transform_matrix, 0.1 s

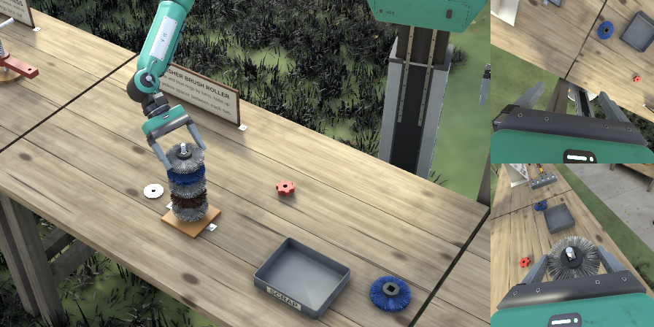R 583 -493 231, 42 67 -61, 85 -53 0, 96. L 475 249 486, 0 0 -100, 0 -100 0, 110. Camera 1862 149 1518, -69 -26 -68, -32 95 -3
right matrix: 0.330 0.845 0.419 0.583 0.517 -0.534 0.669 -0.493 0.790 -0.004 -0.613 0.231; gripper: 0.096
left matrix: 1.000 0.000 -0.002 0.475 0.000 -1.000 0.001 0.249 -0.002 -0.001 -1.000 0.486; gripper: 0.110

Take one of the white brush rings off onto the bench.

right matrix: 0.331 0.846 0.418 0.583 0.516 -0.534 0.670 -0.493 0.790 -0.006 -0.613 0.232; gripper: 0.086
left matrix: 1.000 0.000 -0.001 0.475 0.000 -1.000 0.000 0.249 -0.001 0.000 -1.000 0.486
